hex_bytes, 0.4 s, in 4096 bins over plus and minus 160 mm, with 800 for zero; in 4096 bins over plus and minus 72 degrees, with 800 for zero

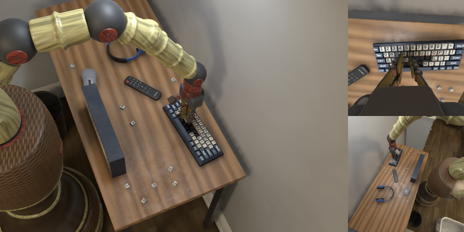R 126 1345 818, 0 100 0, 49 0 -87, 19. Base. Camera 1401, 4 85 52, 100 -5 0

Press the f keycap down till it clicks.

8007F57FD800800800FFF800800800
